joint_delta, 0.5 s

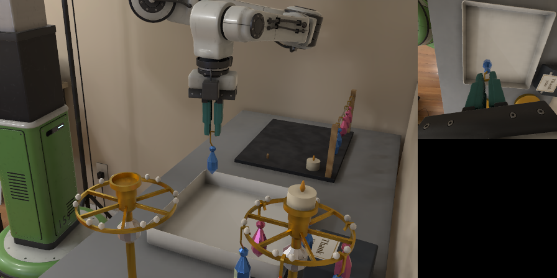R joints -19 79 88 132 -83 -99 -29, 543 -207 1037, 1 0 -100, 99 13 1, 11. Torso joints 484. Base. Camera 759 -1019 1367, -24 89 -39, 96 27 1

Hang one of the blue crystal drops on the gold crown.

R736533494399484531322496 T501 B500500500
